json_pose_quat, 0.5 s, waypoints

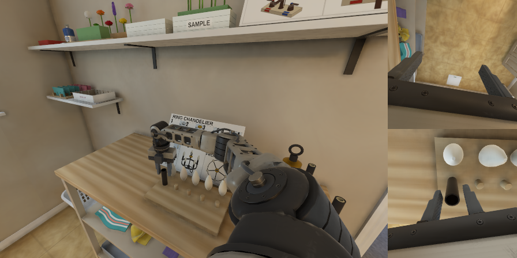R 462 -510 927, 0 0 -100, -97 -26 0, 40. L 398 67 1327, 0 0 -100, 0 100 0, 110. Base. Head -62 24. Camera 83 -82 1387, 43 -81 -41, -88 -47 0
{"right": {"position": [0.462, -0.510, 0.927], "rotation": [0.000, 0.792, -0.610, 0.000], "gripper": 0.040}, "left": {"position": [0.398, 0.067, 1.327], "rotation": [0.000, -0.001, 1.000, 0.000], "gripper": 0.110}, "base": [0.000, 0.000, 0.000], "head": [-1.083, 0.418]}

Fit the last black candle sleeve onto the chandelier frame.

{"right": {"position": [0.462, -0.509, 0.938], "rotation": [0.000, 0.792, -0.611, 0.000], "gripper": 0.021}}
